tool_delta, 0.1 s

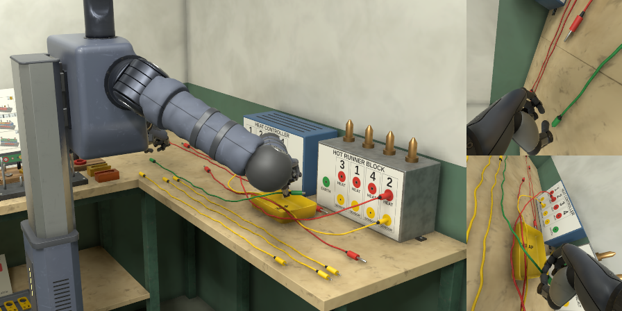R 150 604 1606, 35 93 9, 7 -12 99, 0, tips 17 37 107, 19 52 109, 7 44 66, -10 42 58, -21 41 53. L -295 649 2178, -28 86 44, -84 0 -54, 6, tips 17 -32 106, 18 -63 108, 6 -43 74, -10 -40 66, -21 -39 60. Base. Camera 1542, 0 29 96, 100 0 0

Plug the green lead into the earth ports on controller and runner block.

R500500500500500500500t500505498i501494497m500500503r500500503l500500501 L500500500500500500501t500500500i500500500m500500500r500500500l500500500 B500500500
